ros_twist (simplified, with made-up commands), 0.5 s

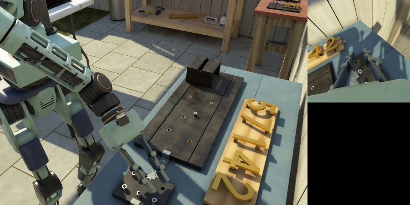R 668 -77 64, 79 -8 -61, -11 -99 -1, 32. Base. Camera 940 -419 633, -51 62 -60, 78 63 0

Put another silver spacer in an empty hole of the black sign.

twist: {linear: {x: 0.011, y: -0.035, z: -0.023}, angular: {x: 0.00, y: 0.01, z: -0.06}}
gripper: {position: 0.032}
cmd_vel: {linear: {x: 0.000, y: 0.000}, angular: {z: 0.000}}
